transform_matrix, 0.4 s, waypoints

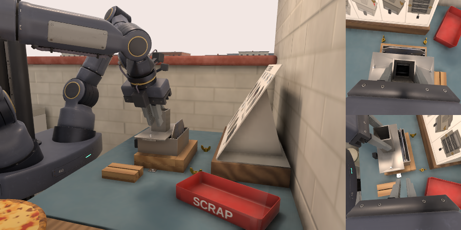R 484 -65 1005, 5 47 -88, 100 -10 0, 15. L 449 94 978, 47 0 -88, 0 -100 0, 50. Camera 719 -690 1154, -28 94 -20, 96 29 1
right matrix: 0.084 0.995 0.047 0.484 0.878 -0.096 0.469 -0.065 0.471 0.001 -0.882 1.005; gripper: 0.015
left matrix: 0.883 -0.004 0.469 0.449 -0.004 -1.000 -0.002 0.094 0.469 0.000 -0.883 0.978; gripper: 0.050

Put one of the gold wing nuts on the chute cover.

right matrix: 0.084 0.995 0.046 0.484 0.878 -0.096 0.468 -0.065 0.470 0.001 -0.882 1.005
left matrix: 0.883 -0.003 0.469 0.449 -0.003 -1.000 -0.001 0.094 0.469 0.000 -0.883 0.978; gripper: 0.062
